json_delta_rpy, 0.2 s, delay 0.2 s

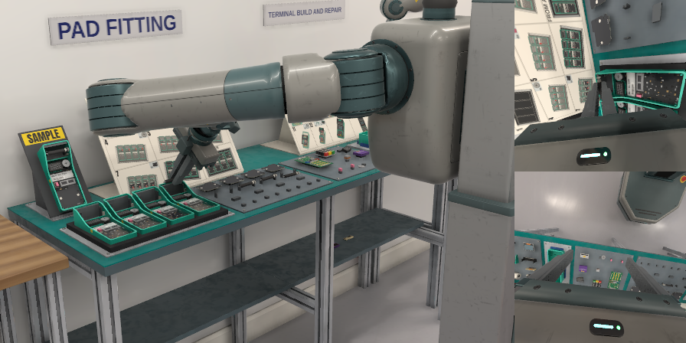R 438 -414 214, 0 0 -100, 0 100 0, 128. L 662 194 70, 64 -2 -77, -77 2 -64, 8. Base. Camera -617 1140 572, 69 -66 -30, -70 -72 -1

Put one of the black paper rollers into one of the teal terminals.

{"left": {"position": {"x": 1.0, "y": -0.6, "z": -4.6}, "grip": 0.04}}
